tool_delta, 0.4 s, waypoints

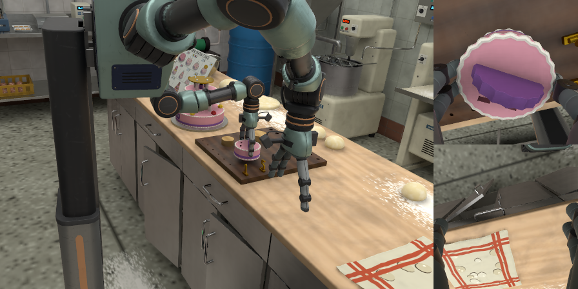R 192 461 804, 0 100 0, -29 0 96, 126, tips 0 -75 146, 12 74 147, -12 74 147. L 156 647 1419, 1 100 1, 15 0 -99, 91, tips 0 55 146, 12 -53 147, -12 -53 147. Base. Camera 727, 2 41 91, 100 -6 0

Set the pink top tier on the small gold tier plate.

R500501500500500500500 L483438441500499494485t500474498i500522499m500521499 B500500500
